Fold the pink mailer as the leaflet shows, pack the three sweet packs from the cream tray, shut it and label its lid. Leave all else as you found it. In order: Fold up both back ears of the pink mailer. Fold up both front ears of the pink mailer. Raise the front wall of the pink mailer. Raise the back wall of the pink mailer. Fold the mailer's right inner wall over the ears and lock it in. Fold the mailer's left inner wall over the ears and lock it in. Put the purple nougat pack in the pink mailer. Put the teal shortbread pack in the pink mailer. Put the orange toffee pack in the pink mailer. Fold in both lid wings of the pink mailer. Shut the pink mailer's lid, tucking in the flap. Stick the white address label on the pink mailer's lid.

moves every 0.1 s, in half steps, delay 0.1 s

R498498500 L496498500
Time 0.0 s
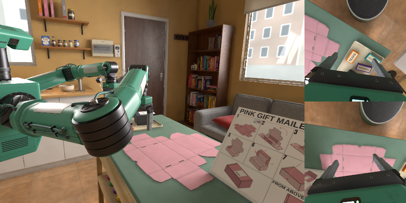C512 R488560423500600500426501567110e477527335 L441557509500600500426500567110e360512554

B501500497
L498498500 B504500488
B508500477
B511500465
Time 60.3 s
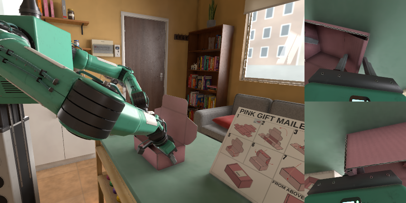C512 R527600426545585527449500586009e473517332 L499594468527596488451524584047e456514559

L497526510535496490490
L497520508531498492490
L497514508525498492500
L500510506517500491490
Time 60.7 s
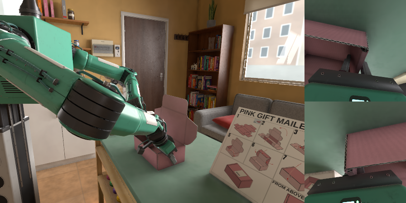C512 R527600426545585527449500586009e473518332 L498599470533593514450505586028e462517548

L497504510511500491500
L495502516507500490490e502496498
L493498520504500494490
L493496520504500500490
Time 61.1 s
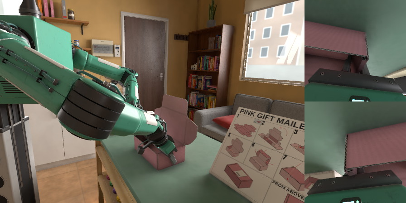C512 R527600426545585527449500586009e473517332 L498599471541589522450502586022e463517545

L493498518504500502491
L495498512504500500493
L497498508504500500494
L497500508502500500495
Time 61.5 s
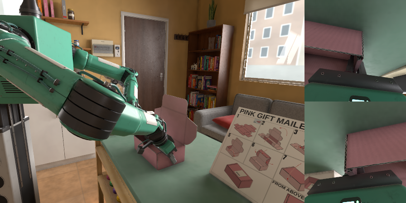C512 R527600426546585527449500586009e473518332 L497598472541588523450501587010e463516546

L497500508500500500495
L500500506502500498504
L504502506506500494500
L506504504510500493500
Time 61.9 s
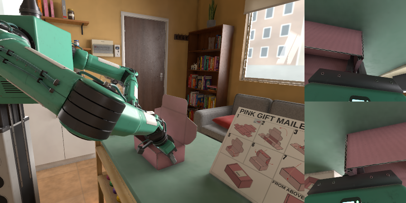C512 R527600426546585527450500586009e473518332 L497598473541588524449500586013e463516546

L504504506518500495500
L499502510520502499500
L499504510514502501500
L499508508
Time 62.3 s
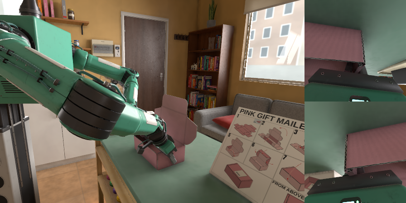C512 R527600426545585527450500586009e473518332 L498599474544583533450492586015e465517541

L497518508500498500500
L498526506
L498532506500500500500e498512494
L498534506
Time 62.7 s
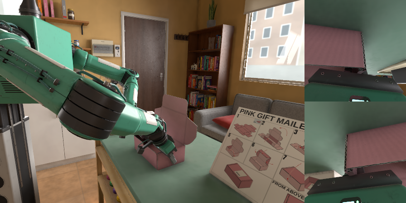C512 R527600426545585527450500586009e473518332 L498600474545583534450492586015e465519540

L499534508
L499532508504500498509
hold
hold
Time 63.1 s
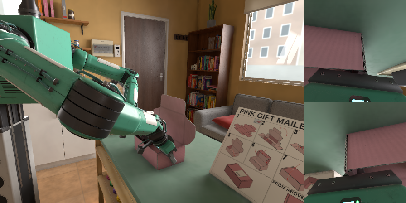C512 R527600426545585527450500586009e474518333 L498601473543584533450492586016e465518541

hold
hold
hold
R502514496505500492517 L506514504499500486500
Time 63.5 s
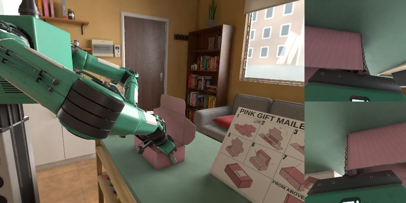C512 R527600426546585527450500586009e474518333 L497602473542585532450492586024e465518541

R500504494 L506496498491500481503
R485470485 L489462491e499490508
R466434474502500494500 L467428482501500492500e510474501
R454406471500500502500 L452406471496502502500e512464501
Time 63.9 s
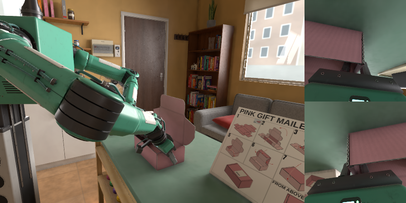C512 R525596424547584527450500586026e472517330 L496596472547584528449499586027e464518543

R450408469491500513500 L446410472491500513500e507462512
R470422462480500533500 L450424497480500533500
R493438455471500552508 L457440521471500550507
R515448453466500560500 L461454544466500558500
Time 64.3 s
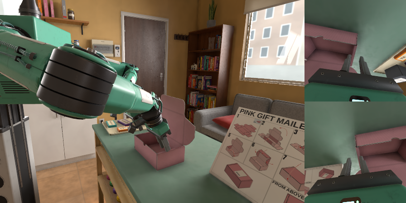C512 R518578415532593518450500587027e472504322 L485578469531593518450500586027e465510548

R523456453468500556500e537452551 L465462550468500554500
R514470469482500535500e524470536 L478476533480500535500
R503486490493500514500 L491490511
L496498498498500502500
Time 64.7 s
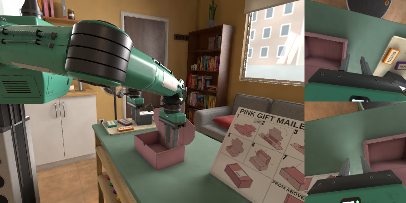C512 R522571408501600500450500587034e478493329 L480571477500600501450500587034e454505565

R498500498
hold
hold
hold
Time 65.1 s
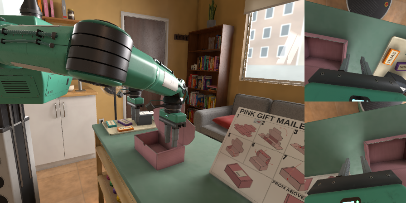C512 R522571407500600500450500587034e478492330 L480571476500600500450500587034e454505565

hold
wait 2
R496498500
hold
hold
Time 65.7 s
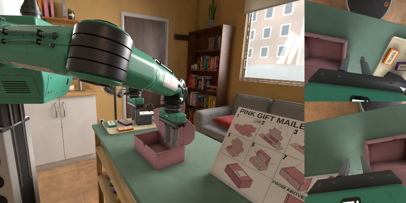C512 R521571407500600500450500587034e478492330 L480571477500600500450500587034e454505565

R498498498
hold
hold
L483502545500508500506
L470506590500518500512
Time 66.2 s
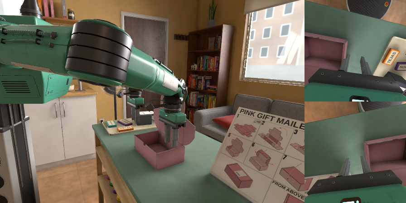C512 R521571407500600500450500587034e478492329 L480571477500600500450500587034e454505565

L463506610500538500500e416474583
L461506610500558500506e413466576
L463506608500566500500
L463506606500568500507
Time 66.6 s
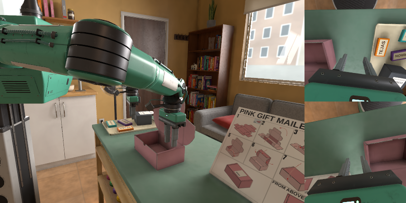C512 R521571407500600500450500587034e478492329 L473573498500600500476500597052e436500582

L463506606502568500500
L463506608502568500506
L463506608502568500500
L463506606500568500506
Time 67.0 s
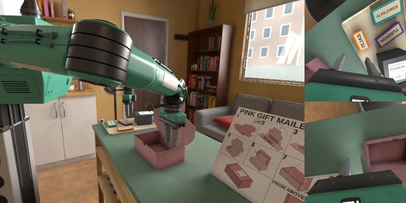C512 R521571407500600500450500587034e478492329 L465575522500600500527500596065e412494595

L463506606500568500500
L463506606502564500505
L465506600502544500500
L470506588502524500500
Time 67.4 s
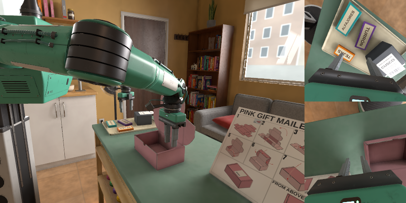C512 R521571407500600500450500587034e478492329 L457576546500600499570500571076e388489601

L480502555502510500500
hold
hold
L500498496
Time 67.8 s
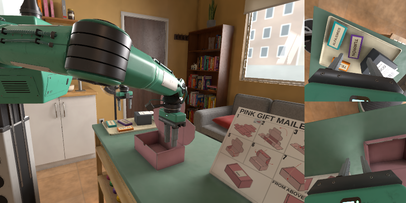C512 R521571407500600500450500587034e478492330 L453577559500600499577500563076e378486601

hold
hold
L496534500
L494570502500500500497
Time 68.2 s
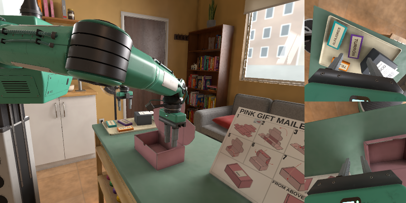C512 R521571407500600500450500587034e478492330 L453577559500600500577500563076e378486601

L496588502
L498588502502500500500
L496572500e544518497
L496548498
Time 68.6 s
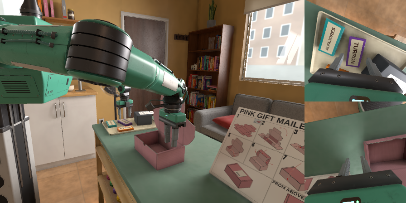C512 R521571407500600500450500587034e478492330 L453595559499600500577500563073e385491601

L500522498
hold
L498498498
L498498498500500500496
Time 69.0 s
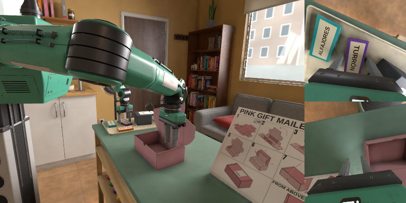C512 R521571407500600500450500587034e478492330 L453603559500600500577500563073e389492600

hold
L498496498500500500496
hold
L498498498500500500496
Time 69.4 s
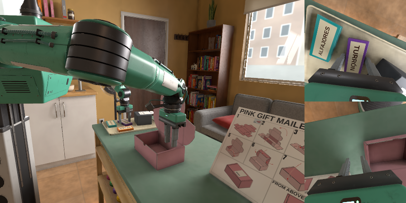C512 R521571407500600500450500587034e478492330 L453602559500600500577500563066e389492600

hold
L498498500500500498496
hold
L498498498500500500496
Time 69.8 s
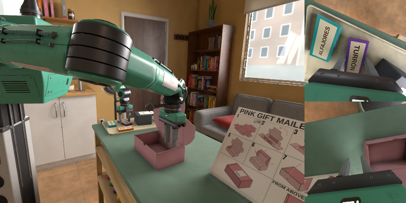C512 R521571407500600500450500587034e478492330 L453602559500600500577500563058e389492600

hold
hold
hold
L498498498500500500496
hold
L500498498
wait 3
L498448498
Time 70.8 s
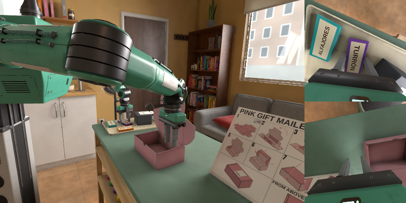C512 R521571407500600500450500587034e478492330 L453602559500600500577500563057e389492600

L498398494
L501378478
L509388458
L521420425500504500500
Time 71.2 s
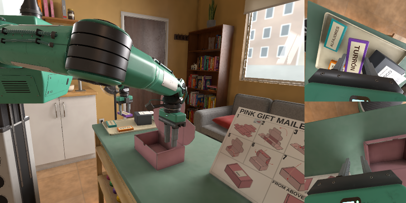C512 R521571407500600500450500587034e478492330 L453582556500600500577500563057e382488601

L529456394500506500500
L532482378500506500500e615518485
L532494376500506500500
L532496376500506500500
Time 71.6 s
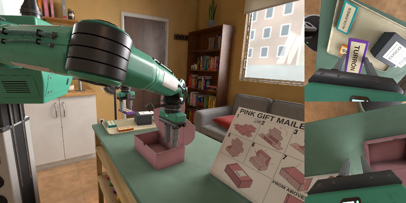C512 R521571407500600500450500587034e478492330 L460574534500600500580500560057e396490600

L530498376500506500500
L530498376500508500500e632524442
L534498378498508500500e627520432
L542498380498506500500e621522420
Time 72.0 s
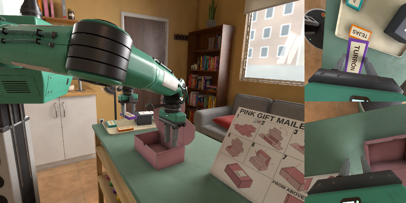C512 R521571407500600500450500587034e478492330 L467574507500600501583500556057e424495590

L548498383500506500500e614522413
L557496388500506498500e602520408
L563496392498506498500e590512406
L567498396498506500500
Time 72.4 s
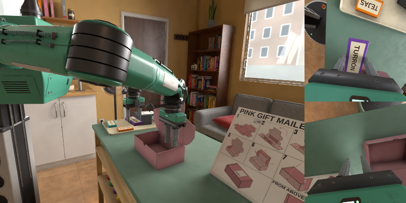C512 R521571407500600500450500587034e478492329 L479574482500600501585500552057e450500571

L571498398500506500500
L573500399
L571504400
L568526414
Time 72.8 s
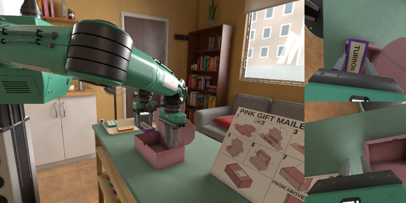C512 R521571407500600500450500587034e478492329 L495574459499600501587500549057e466502549

L562556434e528530414
L541590463498500498500e510544441
L517608489e496558462
L504598504e489554479
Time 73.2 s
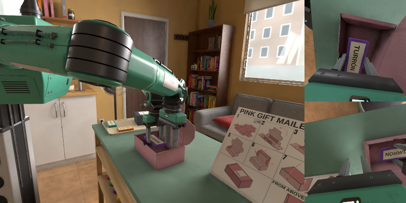C512 R521571407500600500450500587034e478492329 L506589445499600501587500549057e472509530

L500572506e491540485
L498538506
hold
hold
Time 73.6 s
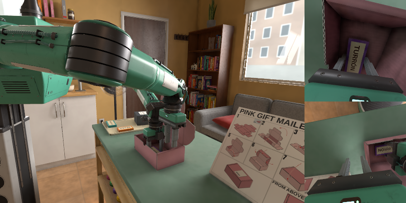C512 R521571407500600500450500587034e478492329 L506603446500600500587500549057e471518527

hold
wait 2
L496498504
L496498506
hold
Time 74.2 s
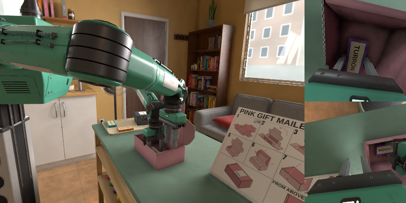C512 R521571407500600500450500587034e478492329 L506603446500600500587500549057e471518527

hold
hold
L498498500500500500513
hold
hold
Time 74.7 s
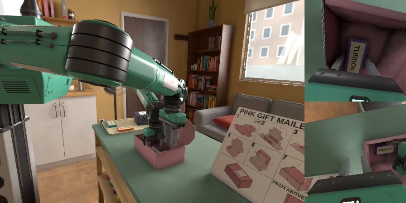C512 R521571407500600500450500587034e478492329 L506602446500600500587500549069e470518528

hold
L498472502
L498422502
L492386505
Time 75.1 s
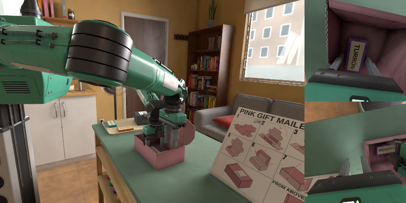C512 R521571407500600500450500587034e478492329 L506598446500600500587500549070e471517528

L477376513e506436536
L455400539e494444554
L433442572e472466584
L422478597e455484601
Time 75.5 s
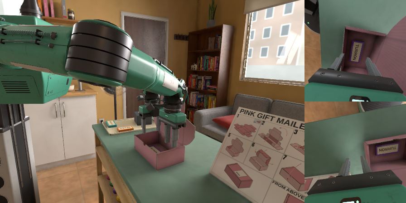C512 R521571407500600500450500587034e478492329 L500575452500600500587500549070e471504537

L421496609500502500500e443490605
L421504609500504500503
L421504609500504502500
L421506609502504502504
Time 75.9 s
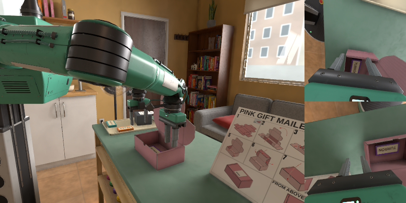C512 R521571407500600500450500587034e478492329 L483574475501600500588499548072e459501560

L423506607502504502500
L423504607500504502500e398484586
L423504607500504500500e386476585
L423504607500506500503
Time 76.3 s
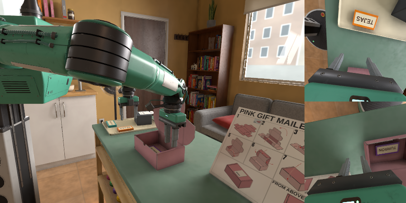C512 R521571407500600500450500587034e478492329 L466575499500600500589500545074e438498582

L423504607502506500500
L421502605502504500500
L423502605502504502500
L425502603500504502500
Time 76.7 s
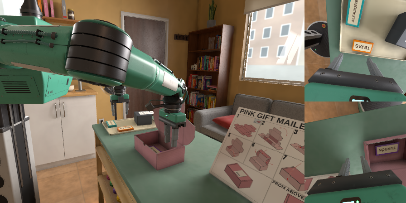C512 R521571407500600500450500587034e478492329 L449576523500600500591500541077e407493597

L423504603500504500500
L425504601
L432502594502502500500
L450500567
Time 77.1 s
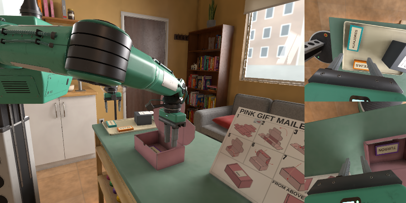C512 R521571407500600500450500587034e478492330 L433577546500600500592500539077e371485601

L478498531
hold
hold
hold
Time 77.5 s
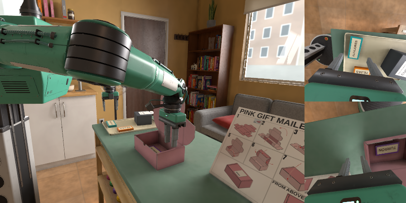C512 R521571407500600500450500587034e478492330 L429577552500600500592500539077e359481599

L496498498
hold
L496498494
hold
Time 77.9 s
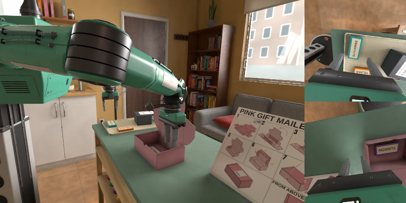C512 R521571407500600500450500587034e478492330 L429577552500600500592500539077e359481599

hold
hold
L498532498500500500497
L498568498500498500496
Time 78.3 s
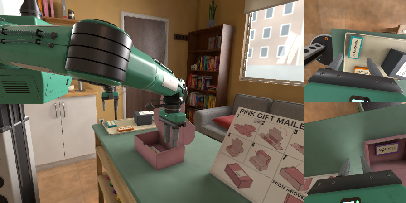C512 R521571407500600500450500587034e478492330 L429578552500600500592500539077e359481599

L500586498
L500586498
L498568498
L496544498
